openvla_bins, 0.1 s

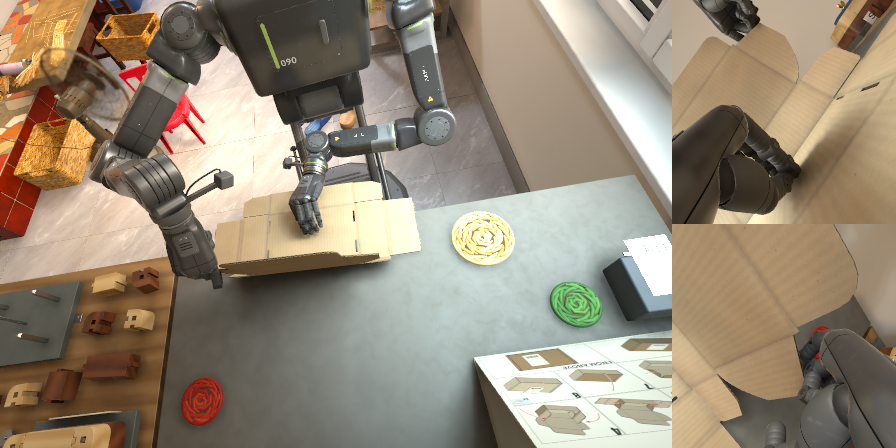R -245 76 720, -3 27 96, 32 92 -24, 29, tips 16 16 107, 16 77 107, 6 43 73, -10 40 66, -21 39 60. L -73 12 915, 19 96 23, 48 -29 83, 0, tips 12 -47 121, 22 -51 126, 4 -52 126, -12 -47 122, -28 -49 109. Base. Camera 802, -17 -46 -87

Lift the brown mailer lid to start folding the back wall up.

125 111 135 134 130 116 71 128 128 128 128 127 128 128 128 128 128 128 128 128 128 128 128 128 128 128 128 128 1 128 128 128 128 128 128 128 128 128 128 128 128 128 128 128 128 128 128
